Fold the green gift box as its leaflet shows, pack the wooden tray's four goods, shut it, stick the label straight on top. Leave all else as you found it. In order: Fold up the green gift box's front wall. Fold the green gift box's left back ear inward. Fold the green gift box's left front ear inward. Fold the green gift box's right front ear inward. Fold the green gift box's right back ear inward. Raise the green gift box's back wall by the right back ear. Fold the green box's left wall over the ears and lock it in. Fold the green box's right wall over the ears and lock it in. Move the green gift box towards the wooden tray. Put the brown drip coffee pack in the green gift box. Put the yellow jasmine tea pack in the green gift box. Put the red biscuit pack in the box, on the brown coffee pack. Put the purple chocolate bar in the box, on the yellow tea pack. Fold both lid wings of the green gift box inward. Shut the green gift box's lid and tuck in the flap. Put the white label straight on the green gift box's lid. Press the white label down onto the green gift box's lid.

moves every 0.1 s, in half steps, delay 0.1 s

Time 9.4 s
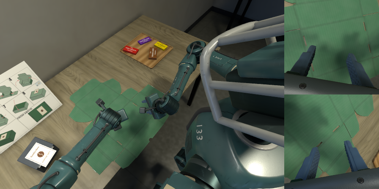C554 R500692368456576547460436566048e560637406 L466684345494592540589487544060e442611256

R535542428497454522500 L502506496467466488500
R547536427491458517500 L504504502471472490500
R553532427487460513500 L506502504475476490500
R557528427485462511500 L508502505476476492500
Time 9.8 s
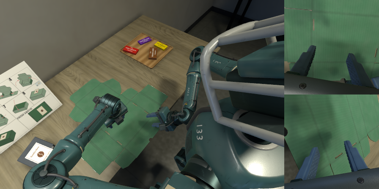C554 R507702354431567528452429551048e566644406 L466686344496599514573493568060e444609268

R550524435487466509500e558532502 L506502504480478493500
R528514462494480506500e544526499 L504502504488488495500
R509504489
hold
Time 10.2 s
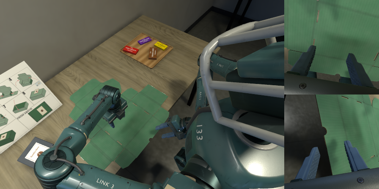C554 R516707341423564506445429545048e576650406 L467686345500600500563500578060e446610275

hold
hold
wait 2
R498502502
hold
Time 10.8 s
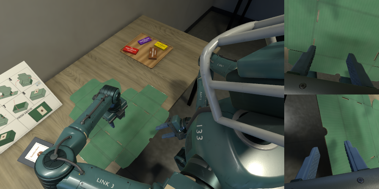C554 R516707341423564506445429544048e577650406 L467686345500600500563500578060e446610275

hold
hold
L500538500
L500576500
